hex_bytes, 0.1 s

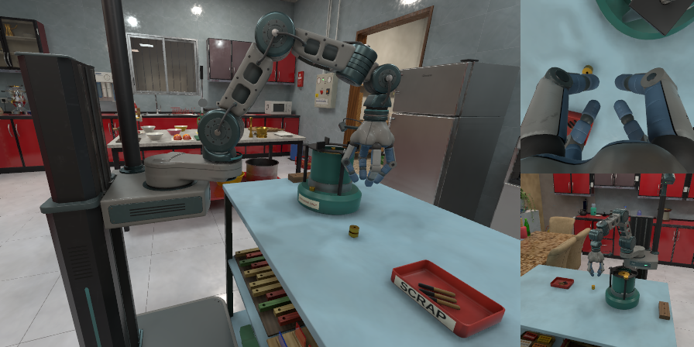R 307 208 667, 0 100 0, 99 0 -13, 38, tips 0 -29 157, 28 0 157, 0 28 157, -29 0 157. Base. Camera 374, 1 29 96, 100 -2 0

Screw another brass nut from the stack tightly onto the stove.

77E7A28E27FA7F8663C39800800800800800800800800800800800800800800800
